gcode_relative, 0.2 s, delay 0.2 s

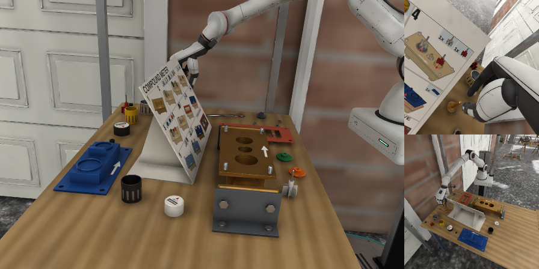R 762 -342 121, -1 0 -100, 97 -25 -1, 6, tips 21 47 177, 23 86 178, 9 62 105, -14 57 94, -30 56 85. Base. Camera 868 982 516, -13 -91 -40, -99 12 6

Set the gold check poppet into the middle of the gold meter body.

G91 G1 X-1.0 Y2.6 Z-12.3 A0.0 B0.0 C0.0 S6.7
